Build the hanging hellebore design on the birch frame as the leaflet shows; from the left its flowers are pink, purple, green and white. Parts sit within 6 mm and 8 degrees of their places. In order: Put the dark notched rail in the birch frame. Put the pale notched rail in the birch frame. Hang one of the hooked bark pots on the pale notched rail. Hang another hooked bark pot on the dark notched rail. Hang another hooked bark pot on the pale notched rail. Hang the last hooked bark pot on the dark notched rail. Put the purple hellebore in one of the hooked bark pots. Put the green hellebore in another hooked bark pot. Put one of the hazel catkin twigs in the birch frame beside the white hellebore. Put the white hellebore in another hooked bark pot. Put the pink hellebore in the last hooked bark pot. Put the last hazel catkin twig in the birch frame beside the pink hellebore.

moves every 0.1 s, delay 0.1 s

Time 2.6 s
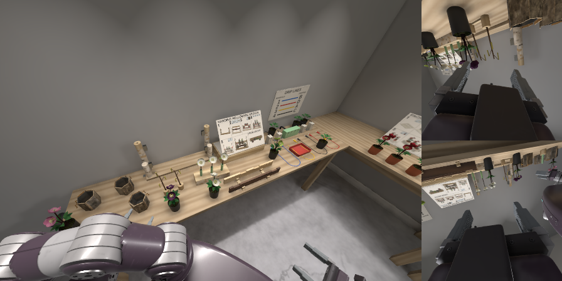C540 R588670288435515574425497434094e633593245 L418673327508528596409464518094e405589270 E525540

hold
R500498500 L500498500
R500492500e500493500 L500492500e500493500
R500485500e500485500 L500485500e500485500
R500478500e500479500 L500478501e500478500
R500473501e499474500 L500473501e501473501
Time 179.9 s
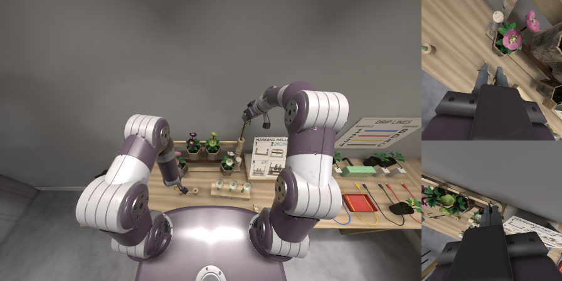C552 R548628396477588541587499550005e554546310 L450686340480588542585494553020e462565313 E500552

L499517484493498499500
L499507492497499499500
L500501497
hold
hold
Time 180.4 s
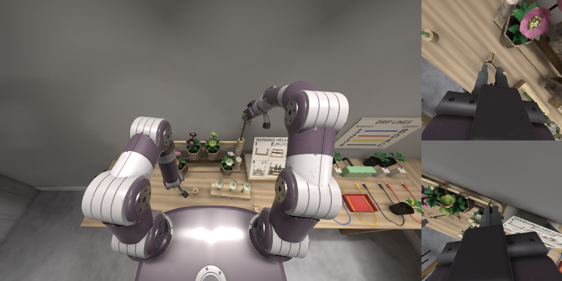C552 R548628396477588541587499550005e554546310 L450692334481592534583496555020e462569316 E500552

R501500500
R502501501
R503501502
R503501502
R503502502
R503502502
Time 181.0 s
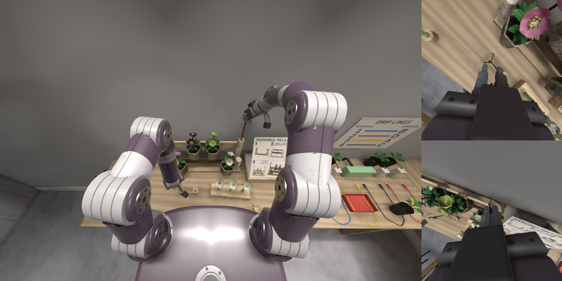C552 R550629397477588541587499550005e555547311 L450692334481592534583496555020e462569316 E500552

R503502502
R502503500
R500505499
R500505499
R500505499
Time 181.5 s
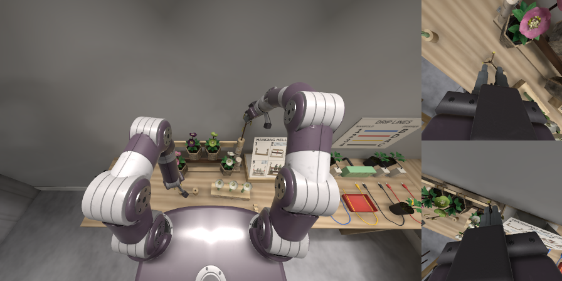C552 R551631398477588541587499550005e555548313 L450692334481592534583496555020e462569316 E500552

R500504498
R499504498
R500504499
R500505499
R500505499
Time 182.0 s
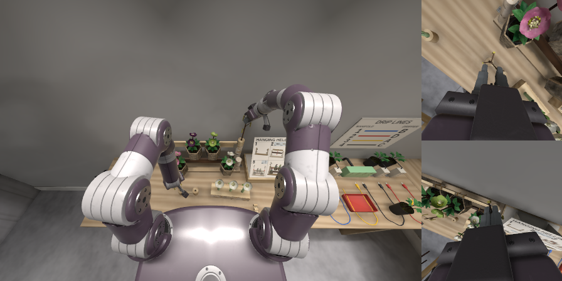C552 R551634398477588541587499550005e556549314 L450692334481592534583496555020e462569316 E500552

R499505498
R500505498
R500505498
R500504499
R500504499
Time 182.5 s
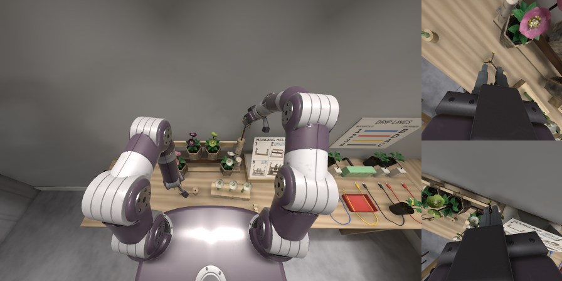C552 R551637398477588541587499550005e556551315 L450692334481592534583496555020e462569316 E500552

R500505499
R500505499
R499505499
R499503498
R500501498
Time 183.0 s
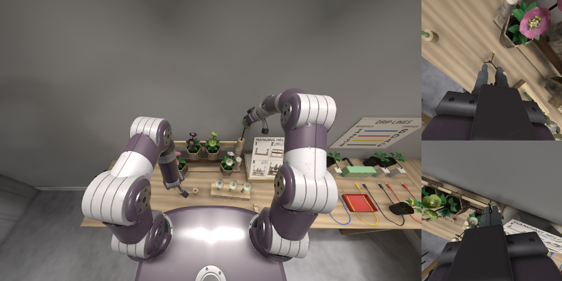C552 R551640398477588541587499550005e556552316 L450692334481592534583496555020e462569316 E500552

hold
R500500499
hold
hold
L498509503
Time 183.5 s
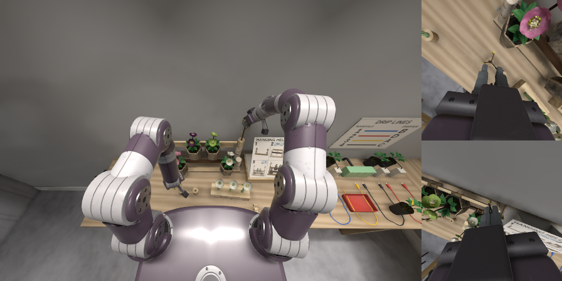C552 R551641398477588541587499550005e556552316 L450692334481592534583496555020e462569317 E500552

L496518506
L495522507501499501500
L495521507
L496518506500500500500
L497514504
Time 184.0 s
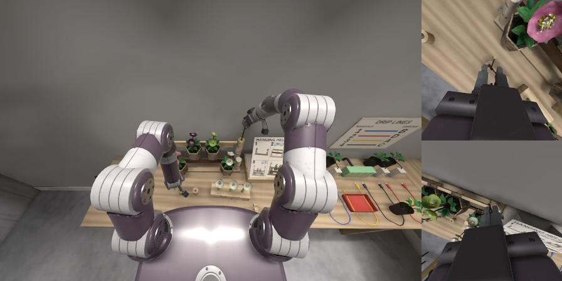C552 R551641398477588541587499550005e556552316 L448700338480592535583497556020e461578321 E500552

L498507502
hold
hold
L500500499501500500480
L500500499
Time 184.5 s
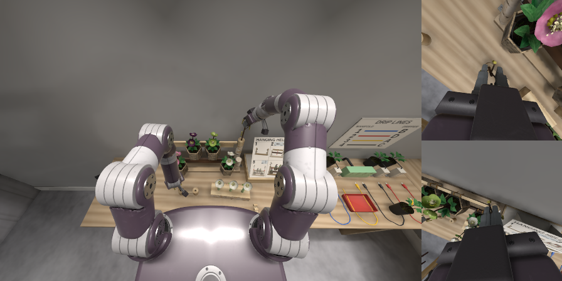C552 R551641398477588542587499550005e556552316 L448704339480592534583497556020e460582323 E500552

L500499499500500500500
L500499499
hold
hold
R500500499500500499511
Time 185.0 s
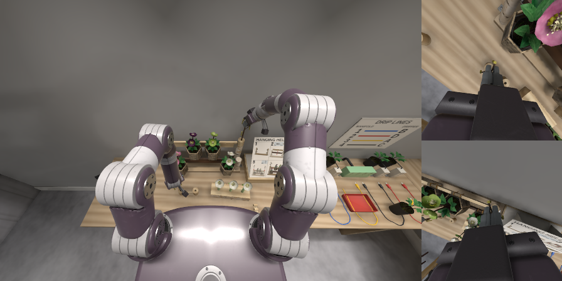C552 R551641398477588541587499550005e556552316 L448704339480592535583497556005e460582323 E500552

hold
R500499499500500500500
hold
R501492495 L500494499
R504480490 L500485499
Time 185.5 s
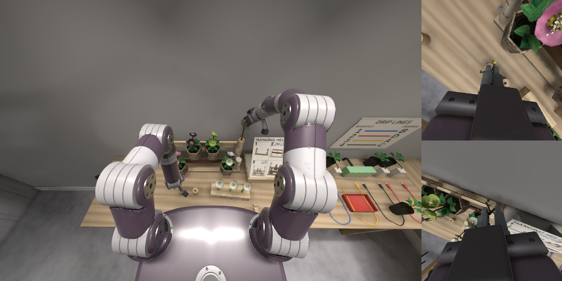C552 R551641398477588541587499550016e556552316 L448704339480592535583497556005e460582323 E500552

R505478489e501492490 L500483499e500484498
R503487493e500497492 L500490498e501492509
R501496497e499502498 Le501500517
Re500503500 Le501503519
Re500503500 Le501503518
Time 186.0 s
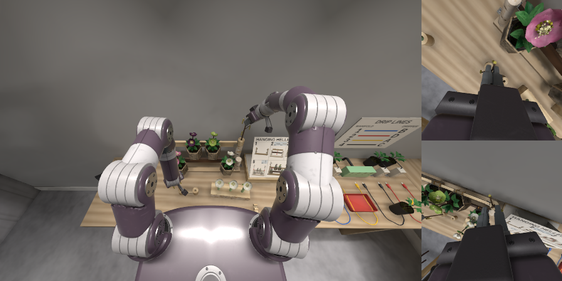C552 R553634395477588541587499550016e556549312 L448699339480592535583497556005e460577326 E500552

Re500503500 Le501503517
R500497495500500500524e500502500 L499496498e501500513
R503493488500501500500e500501499 L500486498e500489503
R506493479500502500500 L499475499
R507503469501504500500 L496465501499500499500
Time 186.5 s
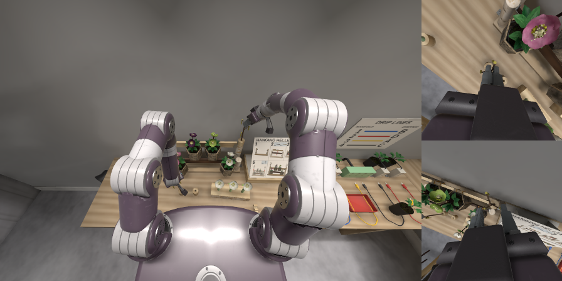C552 R554634392478588541587499549040e556550309 L448696339481592535583496556005e460577331 E500552

R507515462501506500500 L492458503497500498500
R507524458500507500500 L487454506495501495500
R506526461500507500500 L484456508493501493500
R504520471500506500500 L486468507493501494500
R503513481500504500500 L490479506495500496500
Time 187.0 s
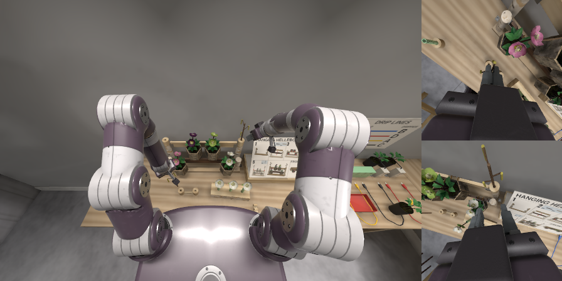C552 R557643374482588545592499539040e556547298 L442675342488595528583494555005e451553318 E500552

R503510486500503500500 L493484505496500497500
R503510487500503500500 L494484504496500497500
R503509486500503500500e500497500 L497483505497501495500
R503510483500504500500 L494482505496501495500
R505516475500505500500 L489474508493501495500
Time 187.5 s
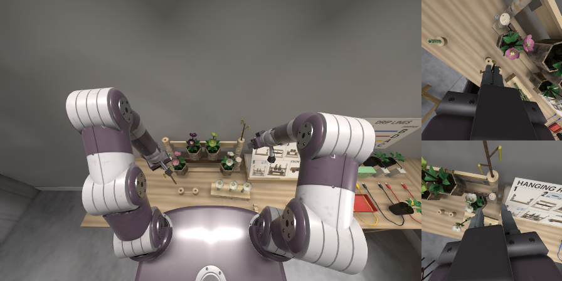C552 R559648367484587546594499534040e556547294 L439666345496598522583492555005e446545310 E500552

R507522468501506500500e500511484 L485465513491501493500
R509525463501506500500e501511485 L483458519492500493500
R510525464500506500500e503509490 L485456524494500495500
R508521471500504500500e504507495 L485459532499500500500
R506516479500502500500e504505498 L486463539504499506500
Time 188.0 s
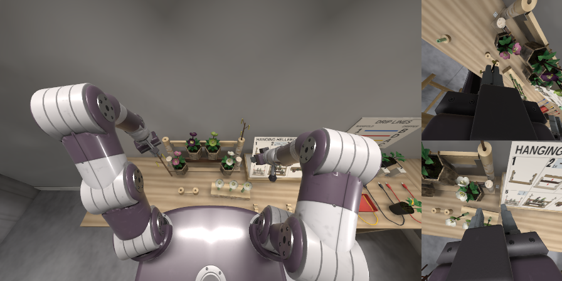C552 R563660351489587549597499524040e557551288 L432646355506599510583490555005e443539304 E500552

R504509488500501500500e503503499 L488468544509498510500
Re501501500 L490471546512498513500
L491474547513498513500
L492474548513498513500
L495480546512499511500
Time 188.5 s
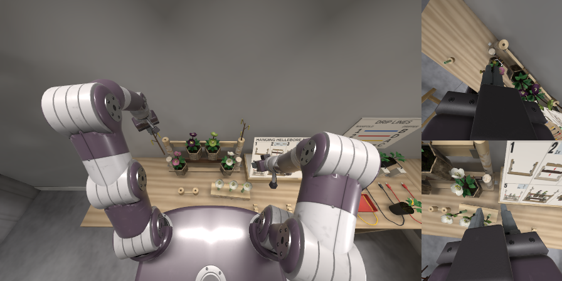C552 R564663347489587549597499523040e557553287 L426631378487596525583496556005e446539305 E500552

L498487543510499509500
R500499499 L500497534506499506500
L501506524
L500508512
L500504503
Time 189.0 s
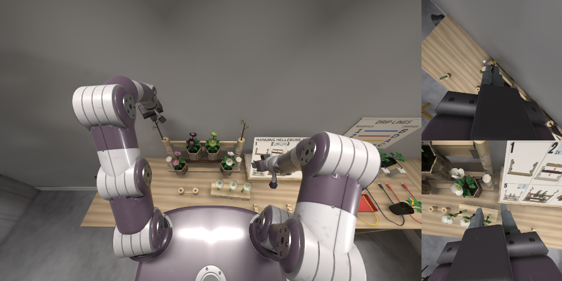C552 R564663347489587549597499523040e557553286 L425628396476591535582500558005e448545313 E500552

hold
hold
hold
L501499500
hold
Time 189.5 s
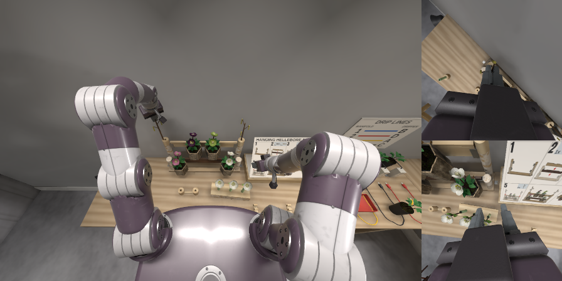C552 R564663347489587549597499523040e557553287 L425629396476590535582499557005e448545314 E500552

R499500500
hold
hold
hold
L500499499
L501500501
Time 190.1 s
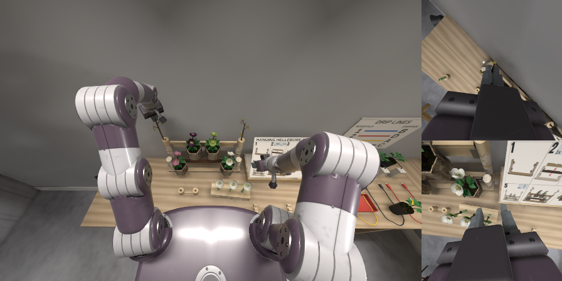C552 R564663347489587549597499523040e557553287 L425629396476590535582499557005e448545314 E500552

L503501503501501500500
L504502503
L503503502500501500500
L502503501500501500500
L501504500
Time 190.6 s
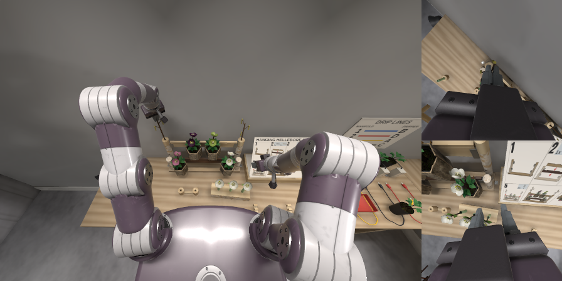C552 R564663347489587549597499523040e557553287 L427630398477590536583499556005e448546316 E500552

L501505499
L500505499
L500505499
L500505499
L500505498
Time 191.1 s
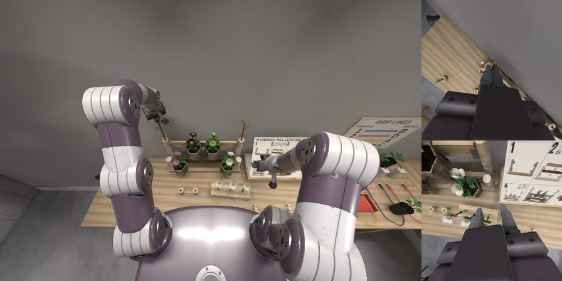C552 R564663347489587549597499523040e557553287 L427633398477590536583499556005e448548317 E500552

L500504498
L500504498
L500505499
L500505499
L500505499
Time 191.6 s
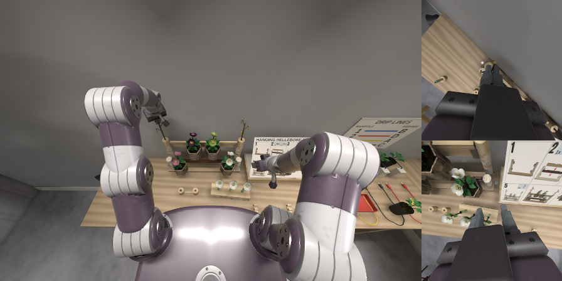C552 R564663347489587549597499523040e557553287 L427636398477590536583499556005e448548318 E500552

L500505499
L500505499
L500504499
L500504498
L500505498
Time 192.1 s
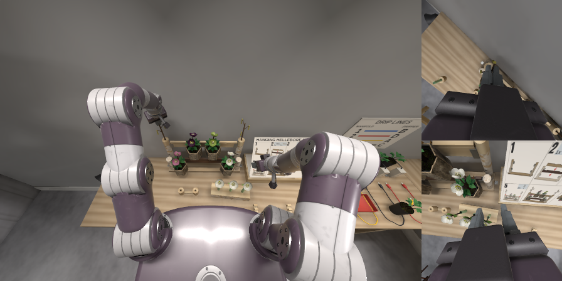C552 R564663347489587549597499523040e557553287 L427639398477590536583499556005e448550319 E500552

L500504499
hold
hold
hold
L500499498500500500511
hold
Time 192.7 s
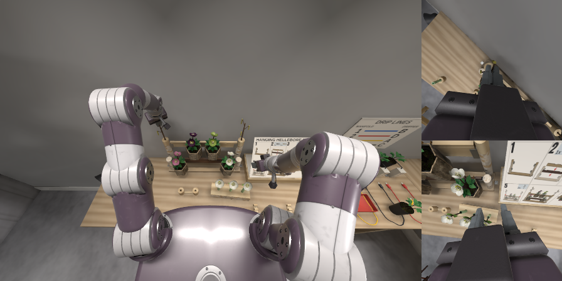C552 R564663347489587549597499523040e557553287 L427641398477590536583499556005e448550320 E500552

hold
hold
L502495497
L505483493
L507474487500500500524
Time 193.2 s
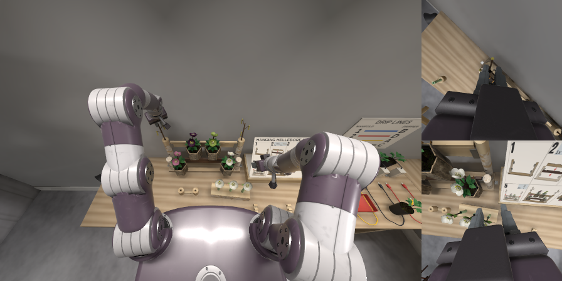C552 R564664347489587549597499523040e557553287 L428639398477590536583499556016e448550319 E500552

L508475480
L507483472
L504494462
L500503454
L496508449
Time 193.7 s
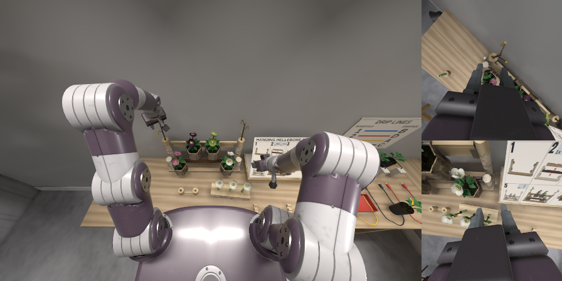C552 R564664347489587549597499523040e557553287 L430631384477590537583499556040e450541308 E500552

R500499499 L493509448
L493509450
L494507456
L496504465
L498502475
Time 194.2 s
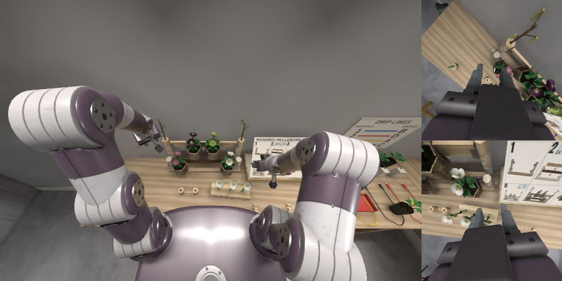C552 R564663347489587549597499523040e558553287 L427635361477590537583499556040e450534293 E500552

L499501486
hold
hold
hold
hold
